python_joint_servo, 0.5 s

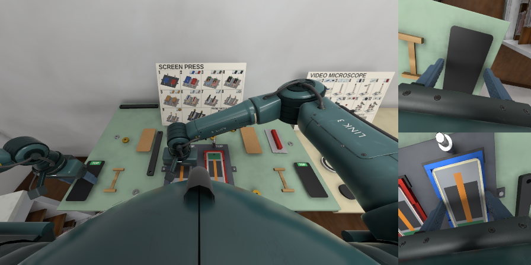R joints 83 3 -109 100 -101 69 -81, 332 68 36, 0 5 -100, 0 100 5, 76. L joints 92 95 -121 118 -104 65 -155, 289 441 29, 0 0 -100, 0 100 0, 79. Torso joints 386. Base. Head 0 50. Camera 106 0 529, 64 0 -77, 0 -100 0
right.servo_j([1.456, 0.056, -1.902, 1.740, -1.759, 1.208, -1.410])
right.gripper.move(0.076)
left.servo_j([1.609, 1.666, -2.112, 2.051, -1.823, 1.132, -2.700])
left.gripper.move(0.079)
torso.move(0.386)
base.move(0.000, 0.000, 0.000)
head.move(0.000, 0.874)

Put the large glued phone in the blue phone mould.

right.servo_j([1.458, 0.025, -1.911, 1.708, -1.738, 1.244, -1.414])
right.gripper.move(0.072)
left.servo_j([1.594, 1.651, -2.123, 2.040, -1.831, 1.107, -2.692])
head.move(-0.002, 0.872)
